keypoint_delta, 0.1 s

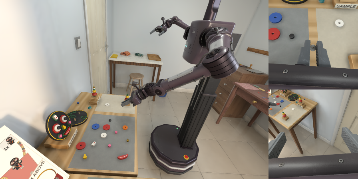R 224 78 1386, -68 47 -56, -64 -2 76, 110. L -30 467 657, -77 63 9, 11 0 99, 11. Base. Camera 566, 4 47 88, 100 -9 0

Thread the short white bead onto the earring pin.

R500500500 L500490545501501499502501521 B500500500
